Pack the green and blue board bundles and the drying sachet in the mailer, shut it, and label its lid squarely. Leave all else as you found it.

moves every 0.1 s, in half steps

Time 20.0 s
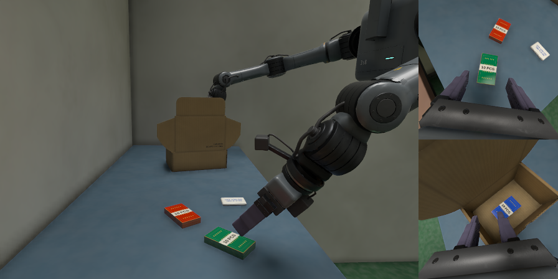C510 R502548539491581443401500515040e579466593 L519559373450578538560500580081e620465356

R537514512502444501500
R532512512500448500500e468474440
R528510512501456498500e473474443
R519506511501466498500e480478454
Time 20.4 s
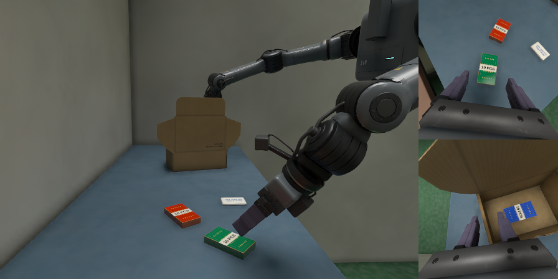C510 R509550541512582444402500478040e572460581 L519559373450578538560500580081e620465356

R516506509501478498500e489488471
R511504504501486498500e496492484
R506502501500492500500e498498492
hold
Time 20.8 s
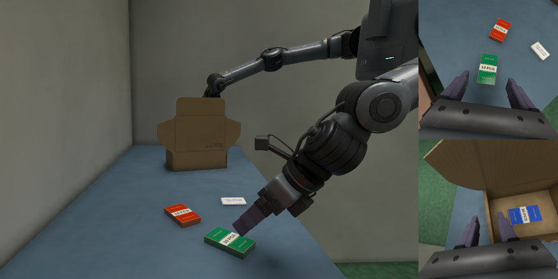C510 R511550542518582445405500469040e570458577 L519559373450578538560500580081e619465356

R502502501
hold
hold
hold
R500516500
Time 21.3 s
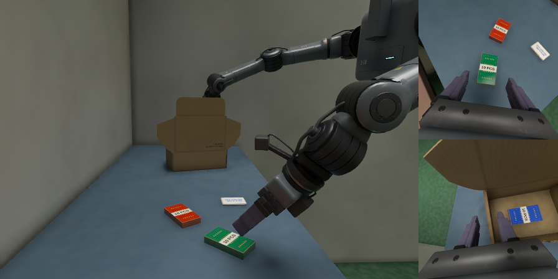C510 R511551542518582445405500469040e571459577 L519559373450578538560500580081e619465356

R500534500e501516491
R501542498e501518491
R500542500500500500468e501522487
R500538500e502526485
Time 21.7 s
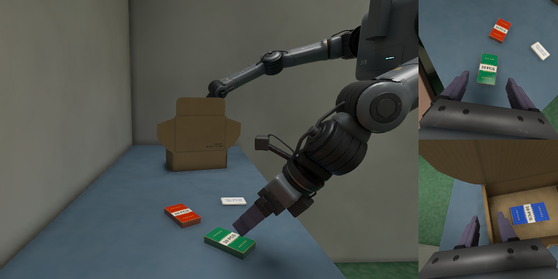C510 R511558542518582445405500469040e571463574 L519559373450578538560500580081e620465356

R500530500e502524485
R500518500e502516489
hold
hold
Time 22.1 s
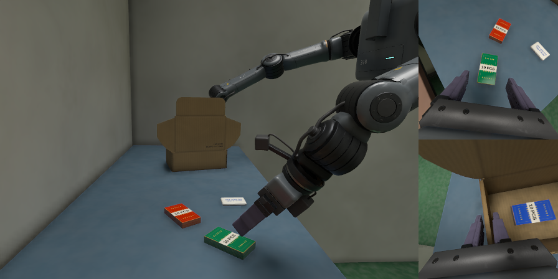C510 R511563542518582445405500469016e571467572 L519559373450578538560500580081e619465356

hold
hold
hold
R507496492500506500500
R514492480500512500500
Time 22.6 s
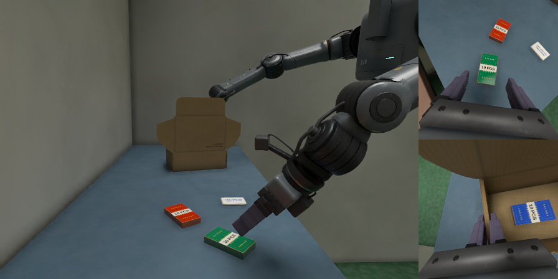C510 R511563542518582445405500469013e571466574 L519559373450578538560500580081e619465356

R524492466501520498500
R532494449500528500500
R537494440500532500500
R536494438500532500500
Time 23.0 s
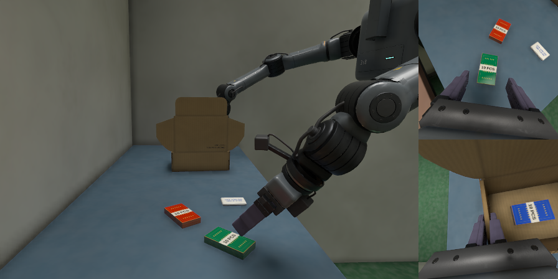C510 R517562533508582444401500487013e577465590 L519559373450578538560500580081e619465356

R533494436499534502500
R530496436497534501500
R530498436497534501500
R527498437499534502500
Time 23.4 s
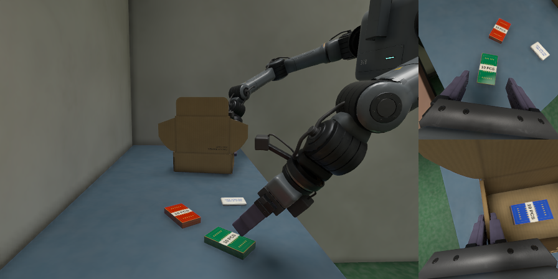C510 R524561517490582444402500517013e583469598 L519559373450578538560500580081e619465356

R525498436499534502500
R521500436500534500500
R520500438500532500500
R517500438500532500500
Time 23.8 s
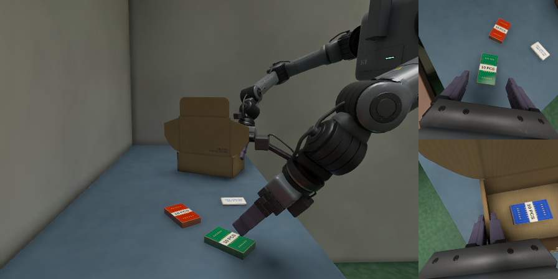C510 R528561504477582448408500540013e584474596 L519559373450578538560500580081e619465356

R516500440499534502500
R514500439499534502500
R512500440500534500500
R510500443500534500500
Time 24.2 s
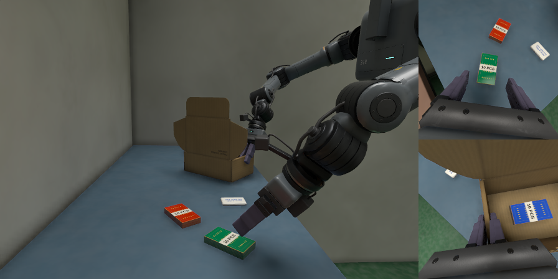C510 R532561489463582457424500565013e582480587 L519559373450578538560500580081e619465356

R507498444500534500500
R506500446500534500500
R503500446500534500500
R504500449500534500500
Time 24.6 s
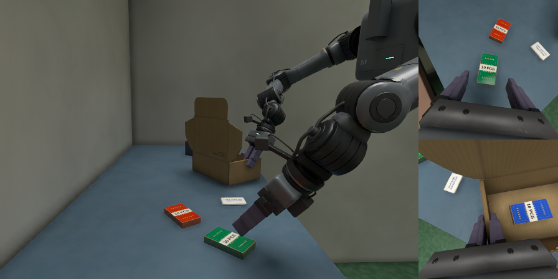C510 R532561477453582468445500583013e580487574 L519559373450578538560500580081e619465356

R503500451500534500500
R501502454502532501500
R499502458500530500500
R498504464500528500500
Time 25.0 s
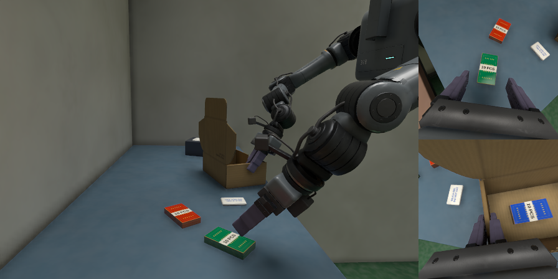C510 R532562467446582481467500594013e581493558 L519559373450578538560500580081e619465356

R501506475500520500500
R502508485500512500527
R500506496500506500500
R498504499
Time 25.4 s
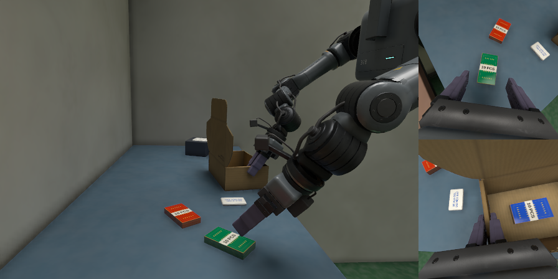C510 R532563463444582488477499597013e582495550 L519559373450578538560500580081e619465356

hold
hold
hold
hold
hold
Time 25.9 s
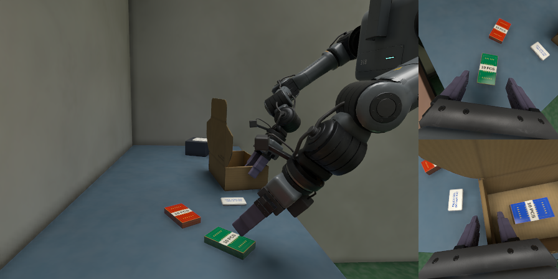C510 R532563463444582488478500598040e582495550 L519559373450578538560500580081e619465356

hold
R500486500 L492514507
R500472500 L482528515
R499458502 L475540523
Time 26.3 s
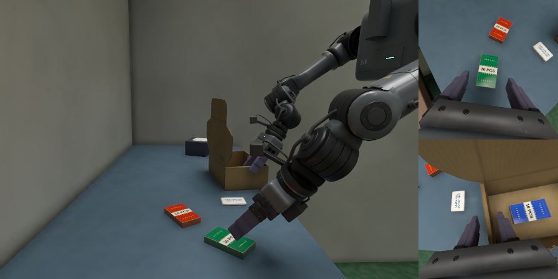C510 R532559463444582488478500598040e582495551 L516563375450578538560500580081e617467358

R499452502 L473544523
R500458500 L474542522
R500470500 L477536516500500500470
R500484500 L480530514
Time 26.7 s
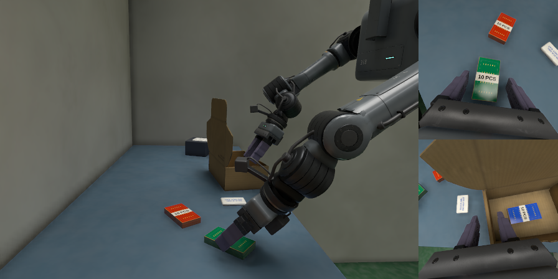C510 R532551463444582487478500598040e583496550 L512571380450578539561499580081e609474365

L484524512
L492514507
L497504501
hold
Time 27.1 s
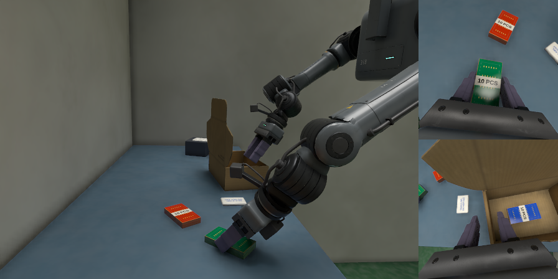C510 R532551463444582487478500598040e583496550 L509574381450578538560499580054e607476369

hold
L499498502500500500496
hold
hold
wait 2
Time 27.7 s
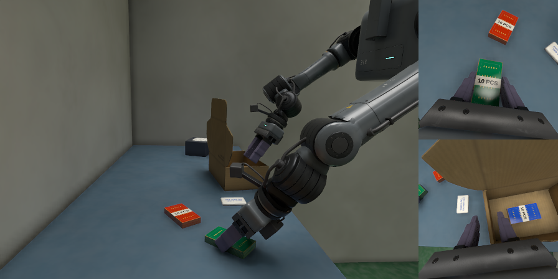C510 R532551463444582487478500598040e583496550 L509574381450578538560499580053e607476369

hold
L499498497
hold
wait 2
R494498515499500502540 L500480500
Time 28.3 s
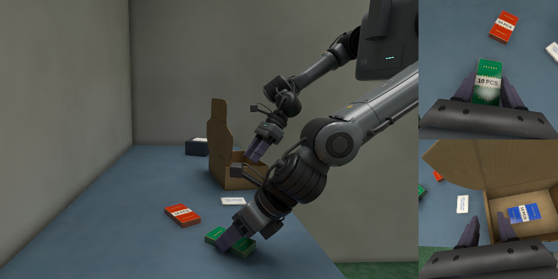C510 R532551463444582487478500598040e583496550 L509574381450578538560499580053e607476369

R486494536499498506540 L501458503
R477490563497498510540 L512440516500504500500
R469486586495498513540 L530430536500508500500
R464486602495496513540 L550428557500512500500
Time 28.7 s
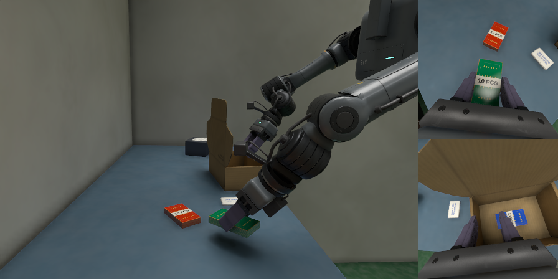C510 R529549473440579486477500597047e581492566 L511564383451578539562500579053e613468361

R461484607494496515540 L564434574500516500500
R459484610495496516500 L567436580502520501500
R459484610495496516500 L569436581503520499500
R460482609493496517500 L566436582501520498500
